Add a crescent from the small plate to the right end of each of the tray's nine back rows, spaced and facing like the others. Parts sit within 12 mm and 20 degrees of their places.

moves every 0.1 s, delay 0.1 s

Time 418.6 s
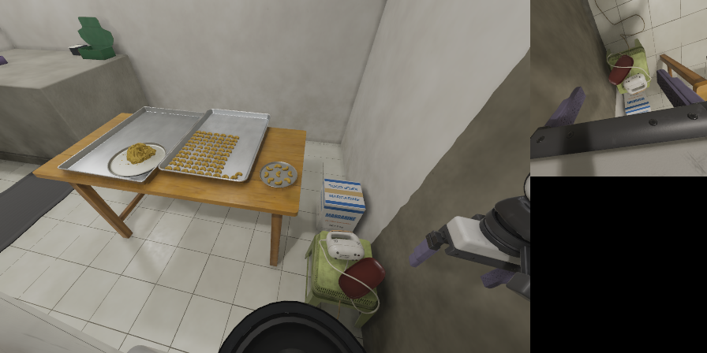C544 R589595288501600500405501531110e578548200

hold
B500501500
B502504500
B503508500
B505512500
B506517500
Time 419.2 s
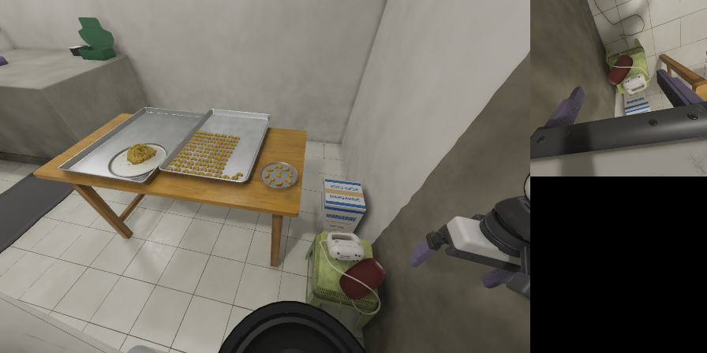C544 R589595288501600500405501531110e577548200

B508521500
B510524500
B511527500
B512531500
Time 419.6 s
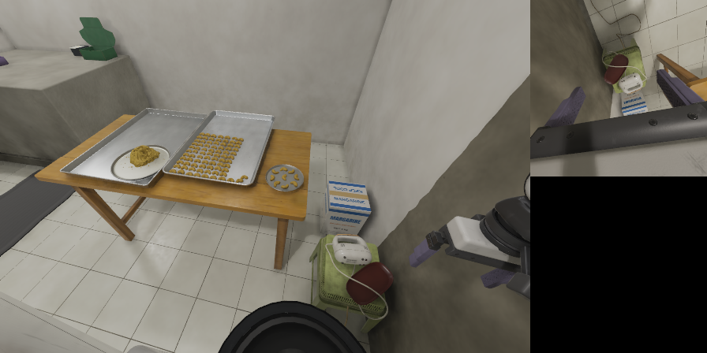C544 R589595288501600500405501531110e576548201

B513534500
B514537500
B516539500
B517542500
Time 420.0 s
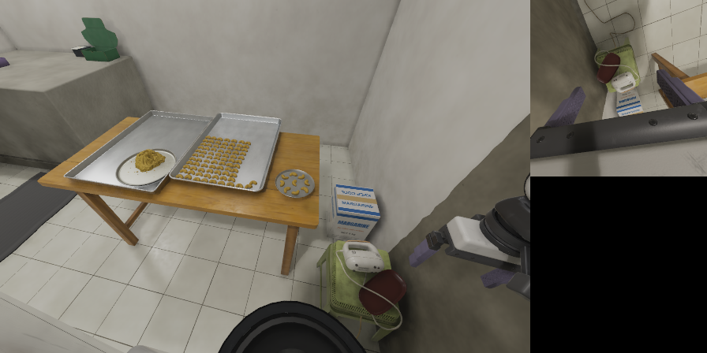C544 R589595288501600500405501531110e578548200

B517544500
B517545500
B518546500
B518546500
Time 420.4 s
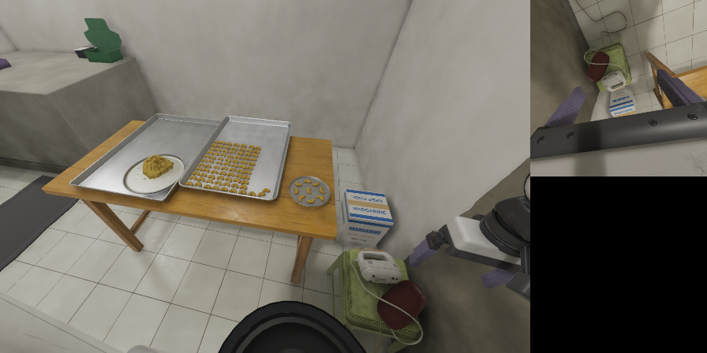C544 R589595288501600500405501531110e578548200

B518547500
B518547500
B519547500
B518546500
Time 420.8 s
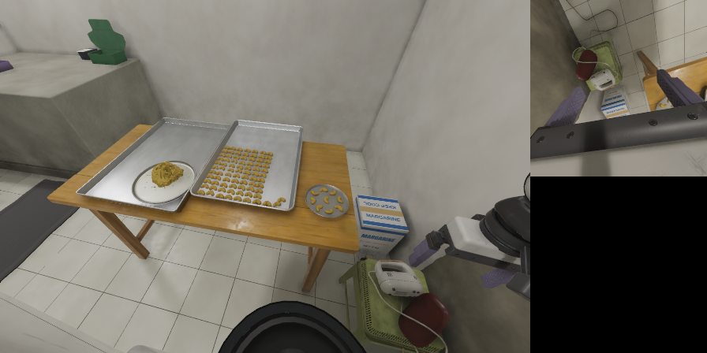C544 R589595288501600500405501531110e578548200

B518545500
B517543500
B516541500
B515539500
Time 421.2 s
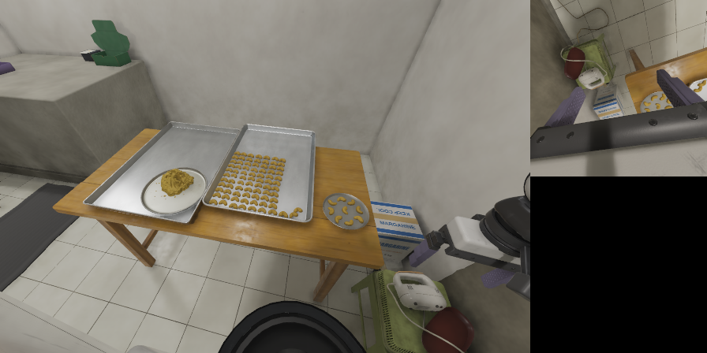C544 R589595288501600500405501531110e578548200

B514537500
B514534500
B512531500
B511527500
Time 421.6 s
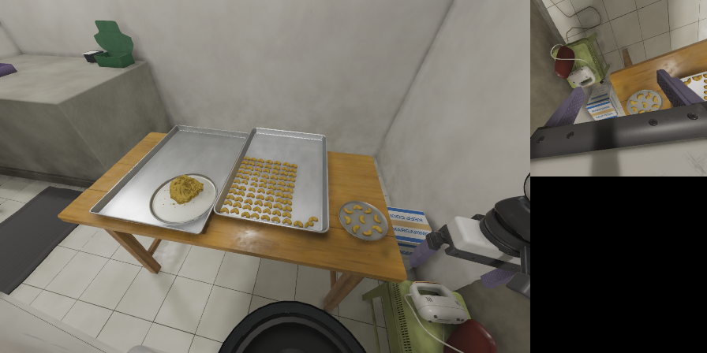C544 R589595288501600500405501531110e578548200

B509524500
B508520500
B506516500
B505512500
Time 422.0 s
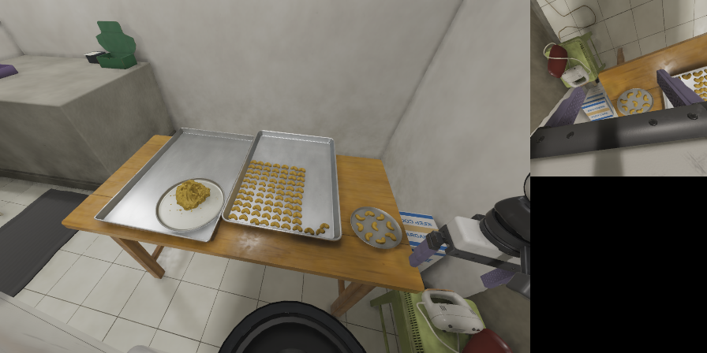C544 R589595288501600500405501531110e578548199

B503508500
hold
hold
hold
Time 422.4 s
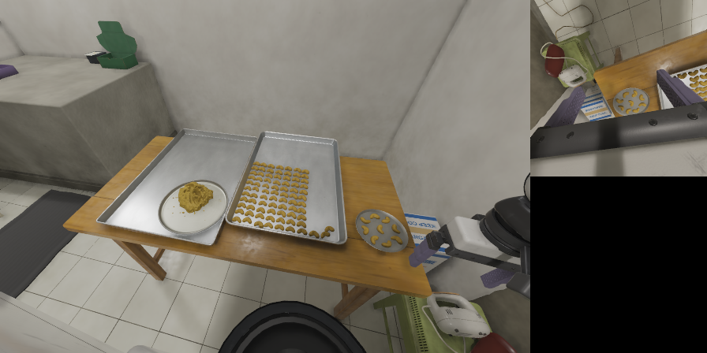C544 R589595288501600500405501531110e578548199

R500502500
R500507500e500507500
R500515500e500515500
R500521500e500521500
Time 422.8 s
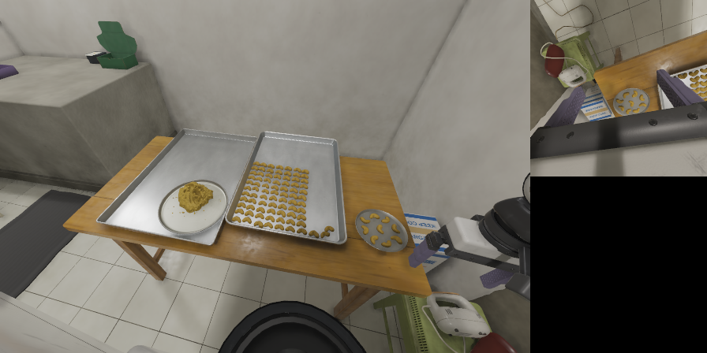C544 R589596288501600500405501531110e578548200

R500520500e500521500
R500515500e500516500
hold
hold
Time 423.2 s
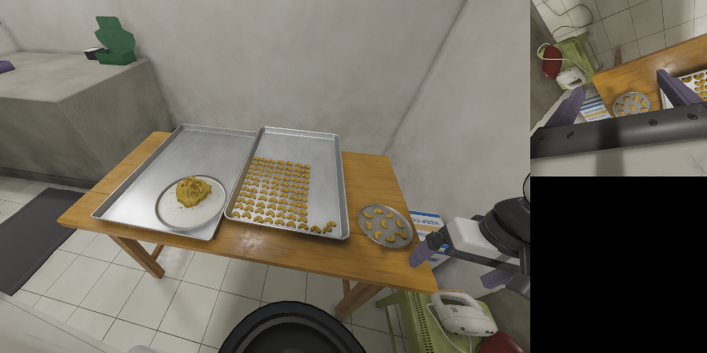C544 R589596288501600500405501531110e578548199

hold
hold
hold
hold
R502501502501500499500
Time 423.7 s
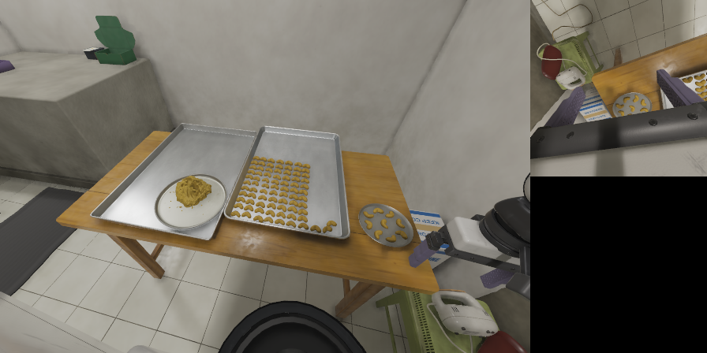C544 R589596288501600500405501531110e578548200

R505502506503499497500
R508502510505499495500e500502500
R511502514506499494500
R513502517508498492500e500501500
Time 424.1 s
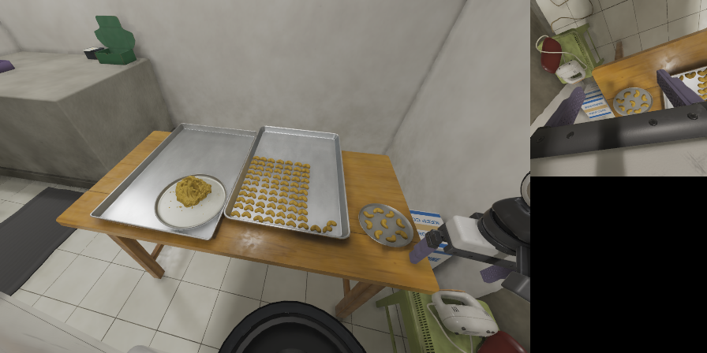C544 R591596291505600505405504530110e578548200

R516502521510497490500e500501499
R518500525512496488500e500502499
R520497529513495487500e501503499
R521494532515493485500e501505499
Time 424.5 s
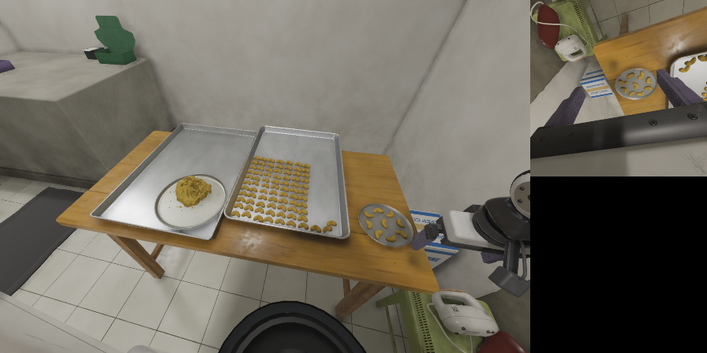C544 R599596302521595522405515526110e578549200

R520490536517492483500e501505498
R518485539518490481500e501506498
R515480541519487480500e501506499
R510475543520485479500e501507498
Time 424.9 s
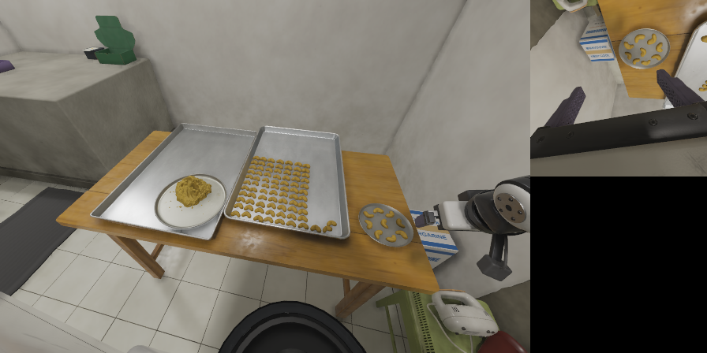C544 R606592315537582543407531520110e579550200

R503470544521483477500e501507498
R494465544521480476500e502509499
R484461542521477475500e502510498
R472459539521474474500e501508499
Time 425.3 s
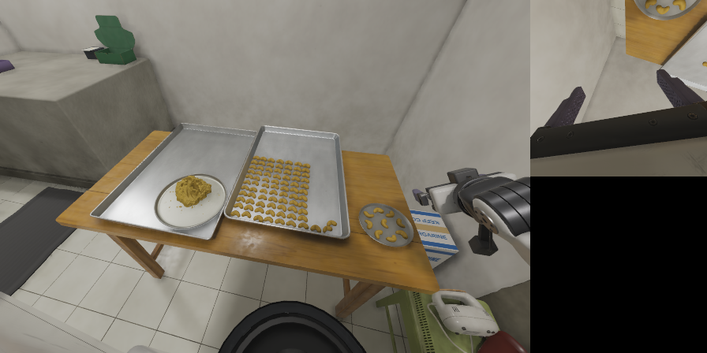C544 R607579333544553573417555509110e579553200

R459460535520471473500e502510500
R452464528518471474500e502509499
R458471519515475477500e502507499
R471481511512481481500e500502499
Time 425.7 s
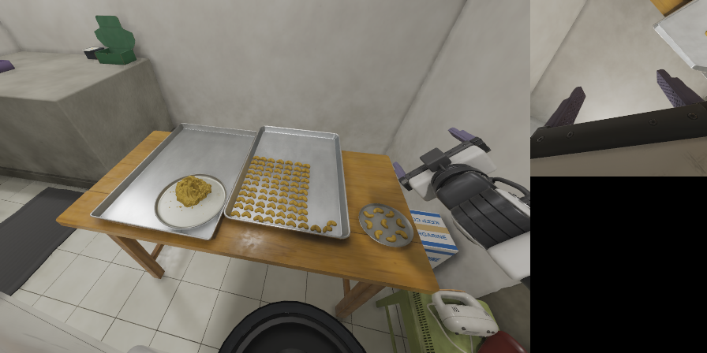C544 R591564346523518596441581499110e580556200

R479489507509485484500e500499500
R474495506505484484500e501498502
R463499506502481482500e503498505
R455506505500478480500
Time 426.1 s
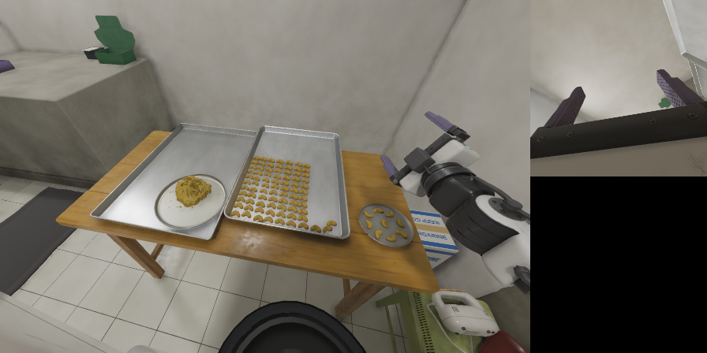C544 R580560349502505600463593496110e580555200

R453515502497477480500e504495508
R456523498494478480500e503493508
R460531494491479479500e503493508
R467537491489481478500e503494509
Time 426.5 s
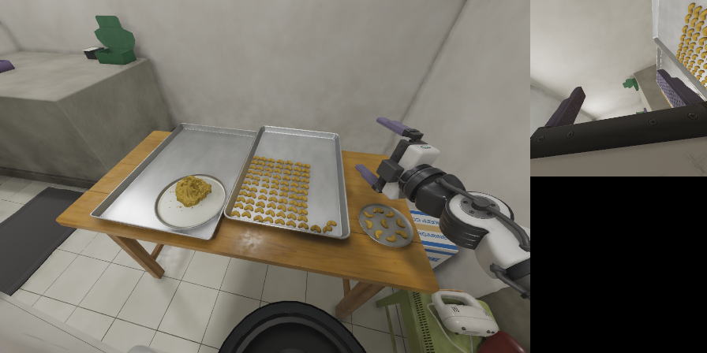C544 R561567350474514596493598484110e582553203

R475541489487483478500e503494508
R484544487486485478500e503495509
R492546485485487478500e503494509
R501545484484490477500e503494508
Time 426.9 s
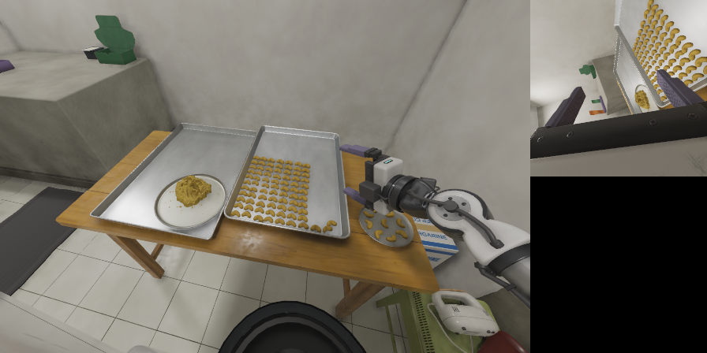C544 R552583345461541583529591469110e583551206

R509543484484493477500e503495508
R517540484485495477500e502494508
R523535485486497477500e502494507
R527530486487499477500e502494507
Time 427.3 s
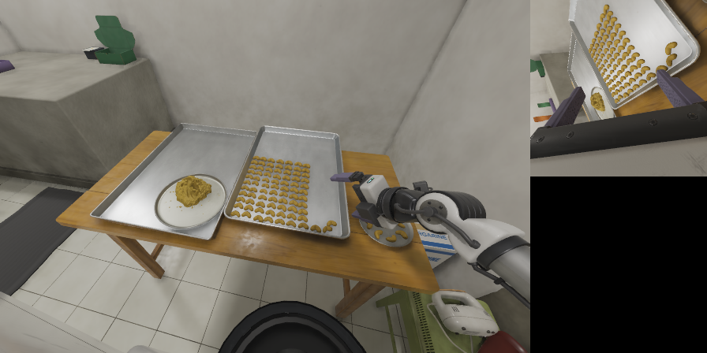C544 R556601338472568568558568456110e584550209

R530524487488501478500e501493507
R532519488490502479500e500492507
R533514490491503480500e501494506
R532510491493503481500e500494506
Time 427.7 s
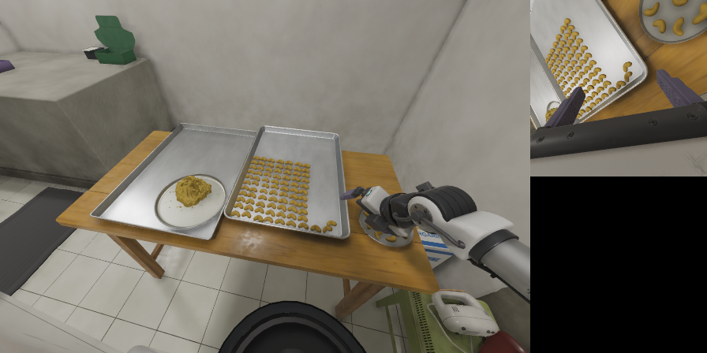C544 R569610333496583556574540446110e585547212

R531506493494504482500e501496505
R529502494495504483500e501496505
R527499496496504485500e502498505
R524498496497504487500e501497504
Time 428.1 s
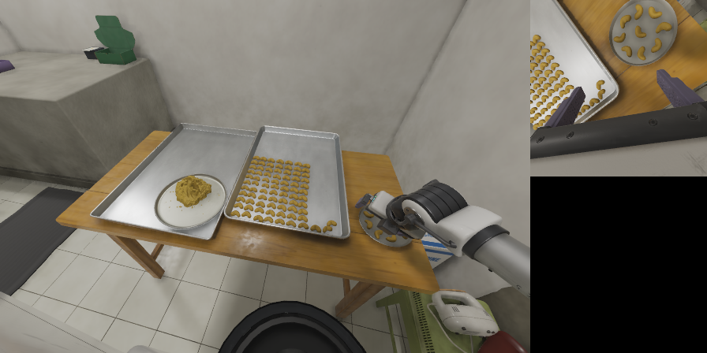C544 R581612330520585549578516440110e585546214

R520497497498503489500e500496504
R516496498499503491500e500497502
R513496498500502493500e499498501
R509497499500502494500e501501501
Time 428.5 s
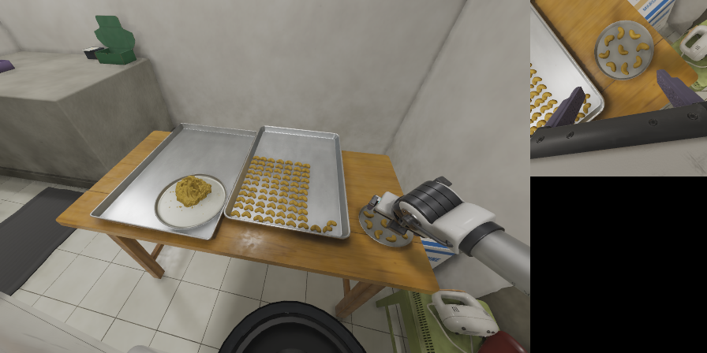C544 R590611329535582545577503436110e585545216

R506498499e500499501
Re500500501
hold
hold
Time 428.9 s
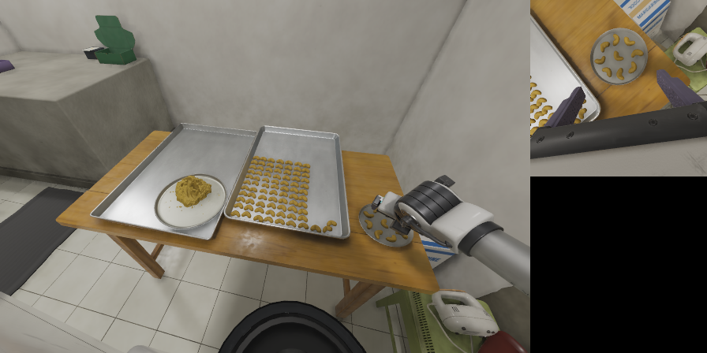C544 R591610329538581545576500435110e585544216

R500507500500500500460e505514500
R500516500500500500460e509526500
R499529500500500500460e511532502
R499538500500500499460
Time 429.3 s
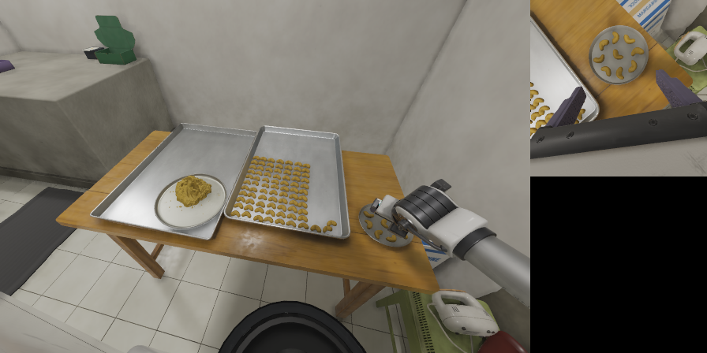C544 R591614329538581545576500435101e587550216

R499540500500500499460
R500535500500500500460
R500525499500500500460
R500515499
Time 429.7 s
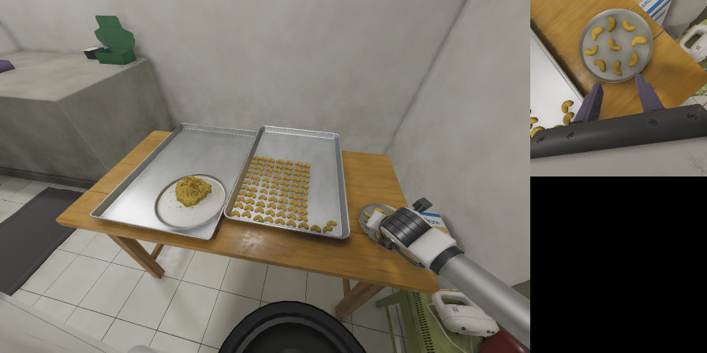C544 R591630329538581545576500435043e591561218

R499507500
hold
hold
hold
R502503503
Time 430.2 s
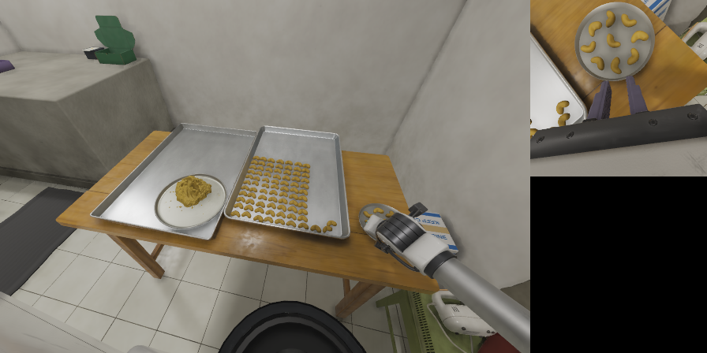C544 R591632329538581545576500435025e591564218

R504508507
R507516513
R510522517
R510523518
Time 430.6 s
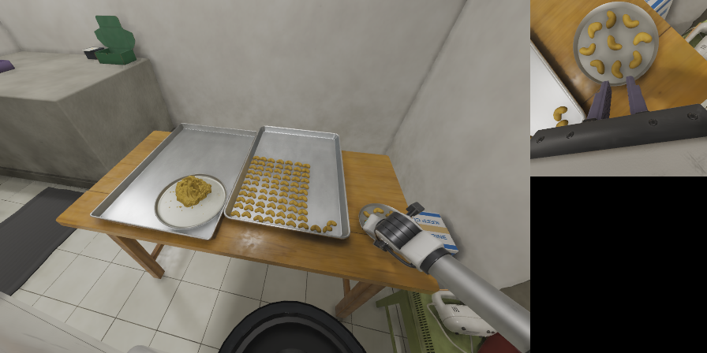C544 R594638334538581545576500435025e593569223

R509521516
R508518512e504508513
R507514509e504508511
R505509506e503506507
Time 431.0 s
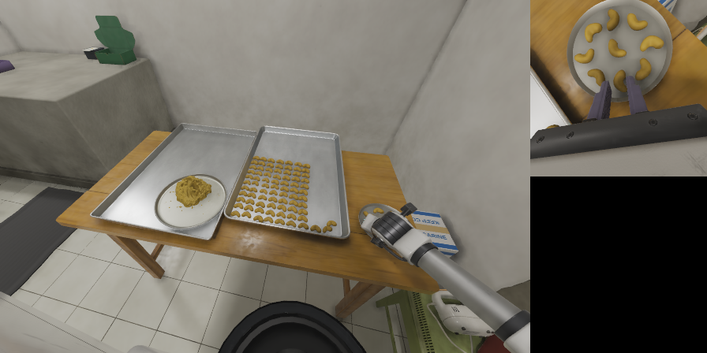C544 R597645339538581545576500435025e595573228

R503506503
R502502501
hold
hold
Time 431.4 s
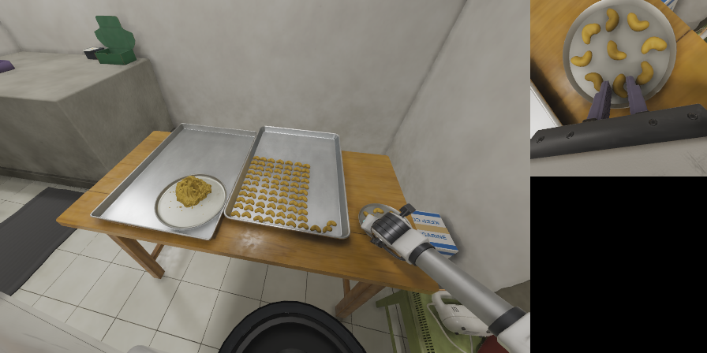C544 R598648340538581545576500435025e595575229

R499500500500500500497
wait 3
R500500500500500500497
hold
R500500500500500500497
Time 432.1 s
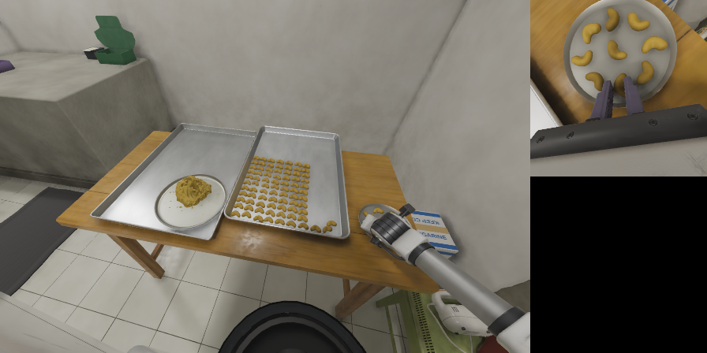C544 R598648340538581545576500435019e595575229

hold
R500500500500500500497
hold
hold
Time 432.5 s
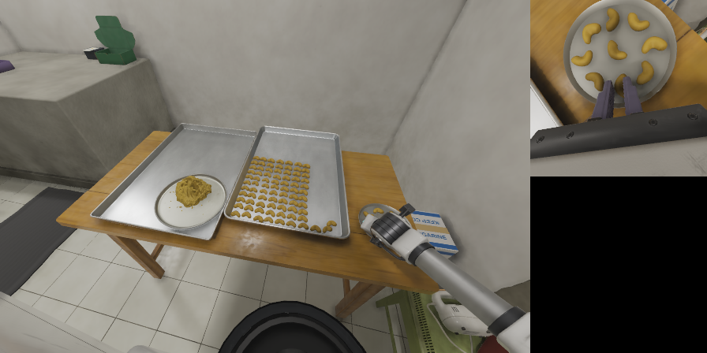C544 R598647340539581545576500435016e595575229

hold
R500501500500500500497
hold
hold
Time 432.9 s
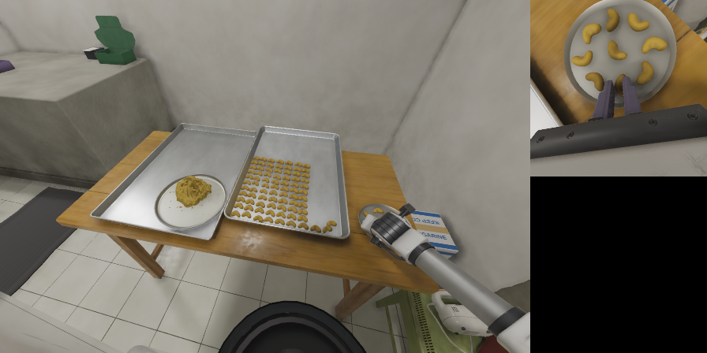C544 R598647340539581545576500435014e595575229

R500496501
R498489501
R495477503500502500500
R489469504499505500500
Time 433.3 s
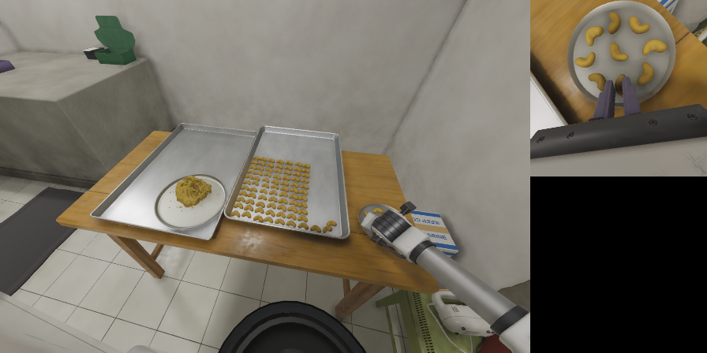C544 R597644340539581545576500435014e595574229

R475468511499510500500e504483529
R460473517500517500500e506488550
R448483522500524500500
R443493523500529500500
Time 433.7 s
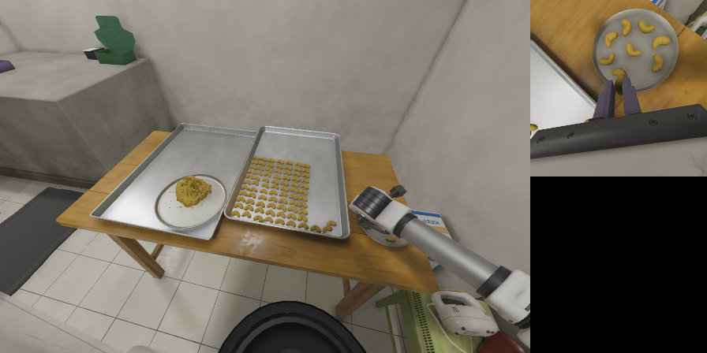C544 R585632345546581537563500422014e597568240

R441501523499532500500e487506601
R441504523499533499500e472489605
R445508521499534499500e462478596
R451513518500533499500e457479581
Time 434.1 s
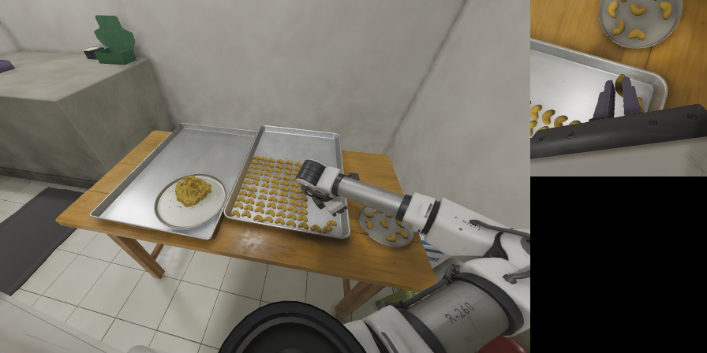C544 R561633355557581513523499403014e592568279

R461518514500530500500e459486562
R471517511500526500500e465489545
R481513507500519500500e476495528
R489509504500512501500e485497516
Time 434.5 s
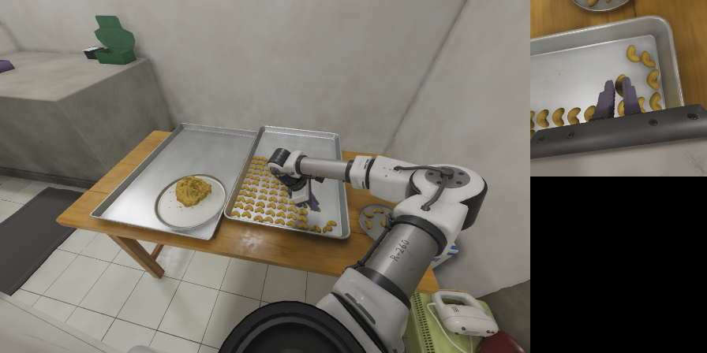C544 R547639360558581489483499401014e575561306

R495505501
hold
hold
hold
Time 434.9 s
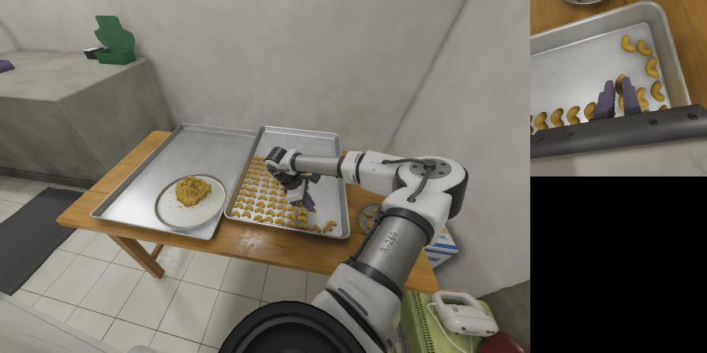C544 R545641361556581486476499403014e572560311

R505504500
R509509499
R510514499
R506515499
R502512500
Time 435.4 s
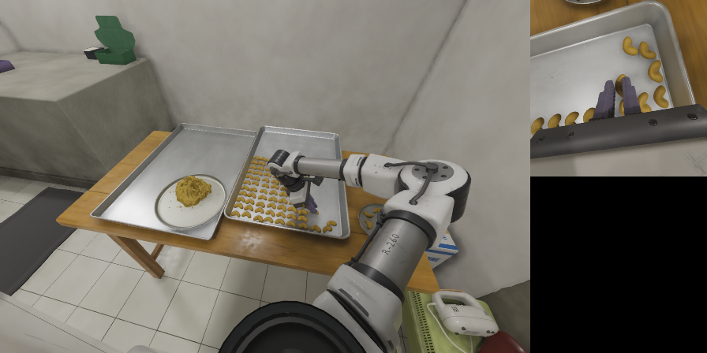C544 R547644360556581486476499403014e573562310

R500508500500501500505
R500504500
hold
hold
